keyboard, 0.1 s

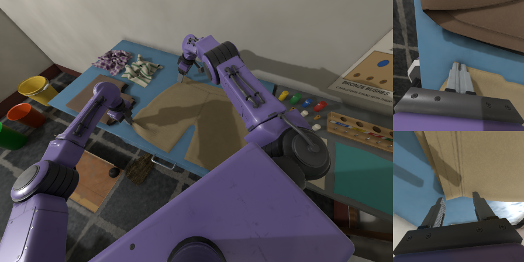R -82 594 683, -30 95 13, -41 0 -91, 61. L -339 618 383, 0 100 0, 42 0 91, 4. Base. Head -35 62. Camera 1433, 0 88 47, 100 0 0

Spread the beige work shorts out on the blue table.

R> f2 L> x3
